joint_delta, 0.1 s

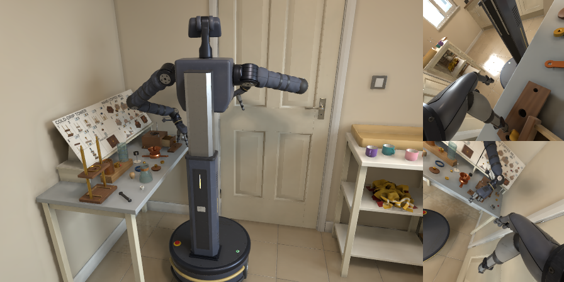R joints 61 60 -71 133 82 -58 -11, 360 -111 1047, 0 0 -100, 18 98 0, 96, tips 15 -12 123, 21 106 124, 4 106 125, -13 107 122, -28 104 102. L joints 18 57 -55 101 89 -68 -97, 300 239 802, 0 0 -100, 53 85 0, 96, tips 15 12 123, 23 -103 125, 6 -106 125, -10 -40 66, -22 -39 60. Torso joints 805. Base. Camera -1487 -365 1541, 91 20 -36, 21 -98 -3

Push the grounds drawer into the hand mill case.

Ri500500500 L499505503497506498491500t500499500i500498499m500500500r500500500l500500499 B500500500
